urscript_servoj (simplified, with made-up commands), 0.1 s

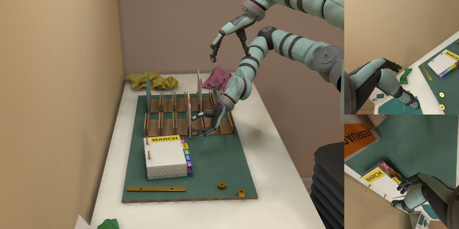R joints 55 92 -67 126 35 -35 -78, 528 -304 137, 99 11 -3, -6 31 -95, 27, tips 13 20 105, 20 59 105, 5 59 106. L joints 146 27 -92 68 -106 99 -139, 484 -98 444, 0 0 -100, -100 0 0, 81, tips 13 10 103, 18 -89 104, 3 -90 105. Torso joints 230. Base. Camera 875 928 800, -19 -88 -44, -97 23 -3
right: servoj([0.9615, 1.6055, -1.1763, 2.2077, 0.6063, -0.6092, -1.3559])
right: rq_move(171)
right: set_thumb([0.013, 0.020, 0.105])
right: set_index([0.020, 0.059, 0.105])
right: set_middle([0.005, 0.059, 0.106])
left: servoj([2.5429, 0.4666, -1.6065, 1.1942, -1.8417, 1.7340, -2.4345])
left: rq_move(0)
left: set_thumb([0.013, 0.010, 0.103])
left: set_index([0.018, -0.089, 0.104])
left: set_middle([0.003, -0.090, 0.105])
set_torso([0.230])
set_base([0.000, 0.000, 0.0000])

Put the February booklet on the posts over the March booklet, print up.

right: servoj([0.9360, 1.6195, -1.1177, 2.2316, 0.6208, -0.6537, -1.1816])
right: rq_move(170)
right: set_index([0.020, 0.058, 0.105])
